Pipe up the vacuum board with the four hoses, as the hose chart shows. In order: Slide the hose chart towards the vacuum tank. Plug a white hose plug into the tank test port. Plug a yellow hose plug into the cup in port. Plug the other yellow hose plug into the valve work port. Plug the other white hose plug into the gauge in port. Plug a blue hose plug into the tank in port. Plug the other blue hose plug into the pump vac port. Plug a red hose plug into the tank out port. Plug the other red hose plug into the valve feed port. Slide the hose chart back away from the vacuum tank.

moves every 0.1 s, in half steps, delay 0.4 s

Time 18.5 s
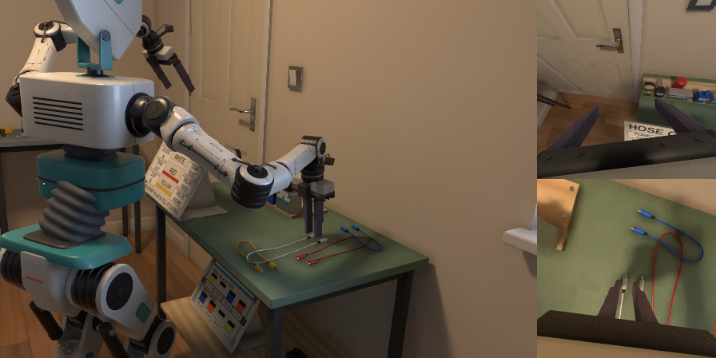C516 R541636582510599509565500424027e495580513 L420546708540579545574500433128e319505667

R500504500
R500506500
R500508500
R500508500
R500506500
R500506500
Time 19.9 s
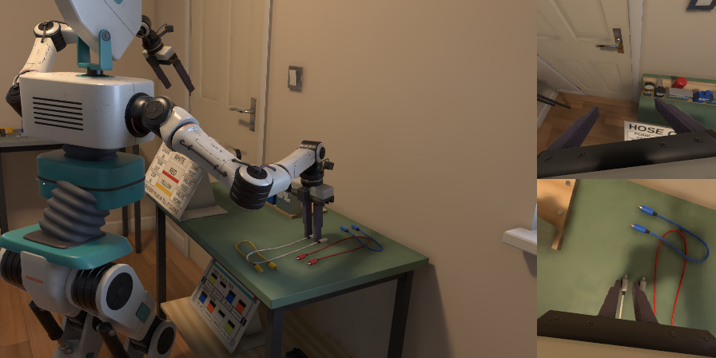C516 R541639582511599509565500424027e495581513 L420546708541579545574500433128e319505667

hold
hold
hold
R501500499500498500473
hold
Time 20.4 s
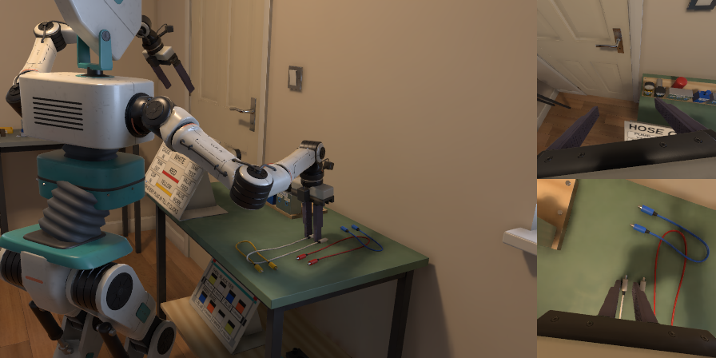C516 R541639582510599509565500424027e495581513 L420546708541579545574500433128e319505667

hold
R500498500501500499500
hold
hold
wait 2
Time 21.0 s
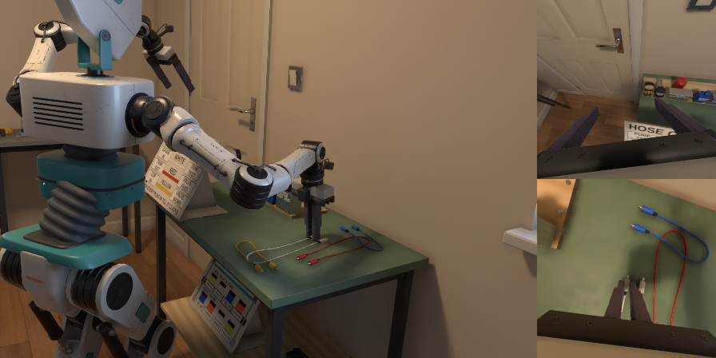C516 R541639582510599509565500424011e494581512 L420546708540579545574500433128e319505667

hold
hold
Re499506504
Re493526510
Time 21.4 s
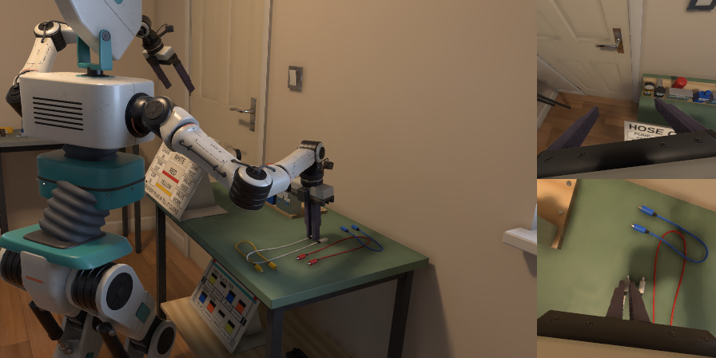C516 R541639582511599509565500424011e494581512 L420546708540579545574500433128e319505667

Re488544519
Re485550524
Re485548527
R500502500e485548530
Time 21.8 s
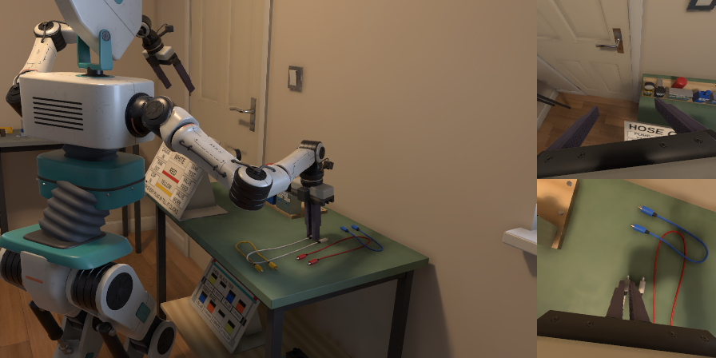C516 R541638582511599509565500424011e494583513 L420546708541579545574500433128e319505667

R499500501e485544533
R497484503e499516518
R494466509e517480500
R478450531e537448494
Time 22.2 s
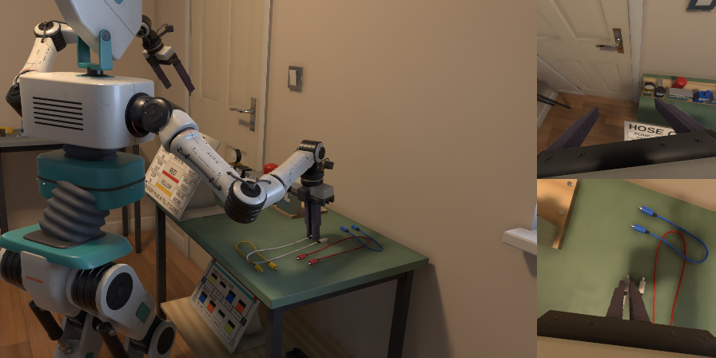C516 R541639582511599509565500424011e490594519 L420546708540579545574500433128e319505667

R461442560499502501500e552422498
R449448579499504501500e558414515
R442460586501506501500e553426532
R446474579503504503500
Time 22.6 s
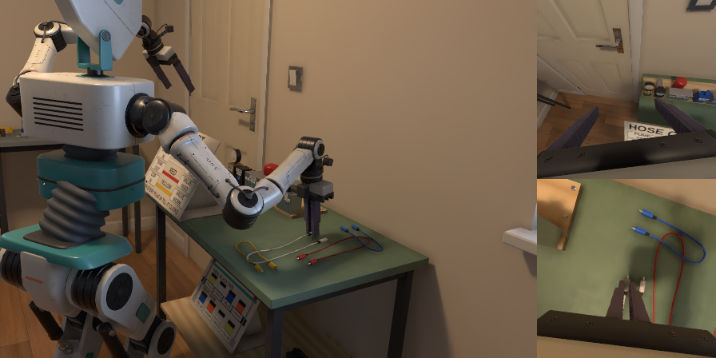C516 R540634584511599509565500424011e493592520 L420546708540579545574500433128e319505667

R456484569503502503500
R460488564503504503500
R459490566
R452494573501504501500e508536578
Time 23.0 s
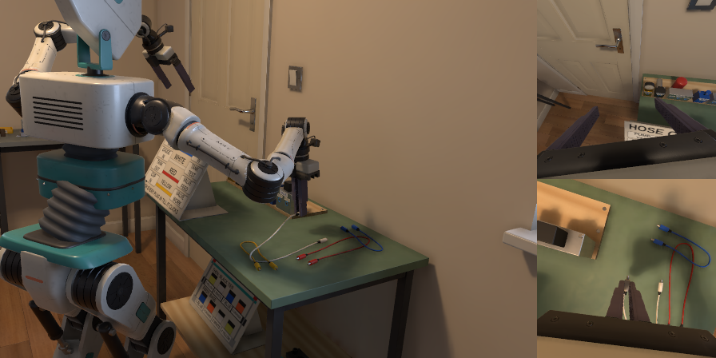C516 R528624600512599507563498422011e505575526 L420547708540579545574500433128e319505667

R449496579501504501500e505534586
R446496587501504501500e504520596
R442498594501504501500e503506600
R441500596501504499500e499496599
